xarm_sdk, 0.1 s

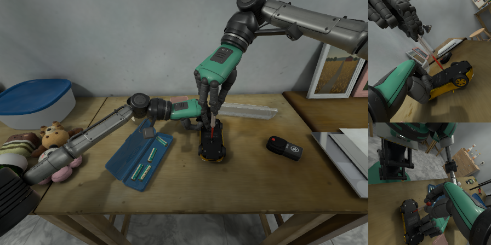R 549 -38 176, -3 2 -100, -73 68 4, 4, tips 15 37 125, 24 56 126, 6 57 125, -10 43 56, -22 42 51. L 605 -30 51, 11 -58 -81, -12 80 -59, 0, tips 21 -44 80, 17 -50 125, 6 -44 75, -10 -40 66, -22 -38 60. Base. Head 5 25. Camera 223 8 416, 74 7 -67, 8 -100 -2
right.set_servo_cartesian([549.1, -37.6, 175.7, 177.9, -0.2, -133.1])
right.set_gripper_position(38)
right.move_thumb(14.7, 36.9, 124.6)
right.move_index(24.3, 55.6, 125.6)
right.move_middle(6.3, 56.8, 125.2)
right.move_ring(-9.9, 42.8, 56.0)
right.move_little(-21.9, 41.6, 50.7)
left.set_servo_cartesian([604.8, -29.9, 50.5, -143.8, 1.0, -170.7])
left.set_gripper_position(0)
left.move_thumb(21.2, -44.2, 80.4)
left.move_index(16.7, -50.4, 125.2)
left.move_middle(5.8, -43.8, 74.6)
left.move_ring(-10.2, -40.1, 66.2)
left.move_little(-22.3, -38.5, 59.7)
base.move(0.0, 0.0, 0.0)
head.move(4.6, 24.6)

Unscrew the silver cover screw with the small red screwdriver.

right.set_servo_cartesian([549.6, -37.7, 174.5, 177.9, -0.2, -133.1])
right.set_gripper_position(59)
right.move_thumb(14.8, 36.4, 124.4)
right.move_index(24.3, 57.6, 125.6)
right.move_middle(6.3, 58.9, 125.2)
right.move_ring(-10.0, 43.1, 56.0)
right.move_little(-21.3, 41.7, 51.4)
left.set_servo_cartesian([604.7, -29.9, 48.2, -143.9, 0.9, -170.7])
left.move_thumb(21.6, -44.2, 80.6)
left.move_index(15.8, -53.2, 125.2)
left.move_middle(5.8, -43.7, 74.5)
left.move_ring(-10.1, -39.9, 66.7)
left.move_little(-22.3, -38.5, 59.6)
head.move(4.5, 24.6)
